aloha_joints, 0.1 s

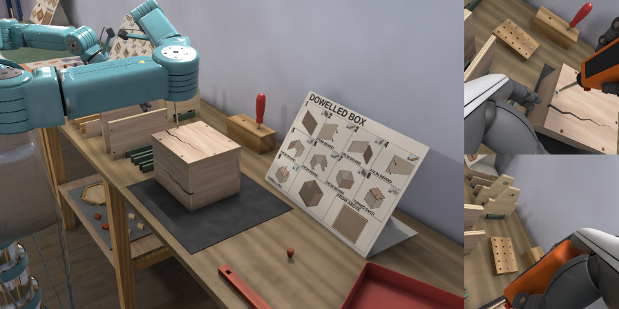R joints 94 21 -79 92 60 -76 50, 546 -17 310, 5 -1 -100, 92 38 5, 34, tips 25 21 124, 20 72 125, 4 68 124. L joints 80 47 -82 117 72 -51 127, 452 35 255, -10 -90 -43, -71 -24 66, 96, tips 15 12 123, 21 -106 124, 4 -106 125. Torso joints 402. Base. Camera -194 -1027 739, 61 63 -48, 72 -69 1
[1.401, 0.815, -1.431, 2.038, 1.260, -0.896, 2.216, 1.00, 0.015, 0.012, 0.123, 0.021, -0.106, 0.124, 0.004, -0.106, 0.125, 1.639, 0.358, -1.383, 1.607, 1.045, -1.322, 0.866, 0.35, 0.025, 0.021, 0.124, 0.020, 0.072, 0.125, 0.004, 0.068, 0.124, 0.402, 0.000, 0.000, 0.000]

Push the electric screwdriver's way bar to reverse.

[1.402, 0.810, -1.431, 2.025, 1.269, -0.895, 2.207, 1.00, 0.016, 0.012, 0.124, 0.021, -0.106, 0.124, 0.004, -0.107, 0.125, 1.612, 0.358, -1.404, 1.597, 1.029, -1.302, 0.859, 0.19, 0.020, 0.057, 0.111, 0.020, 0.046, 0.117, 0.005, 0.060, 0.121, 0.401, 0.000, 0.000, 0.000]
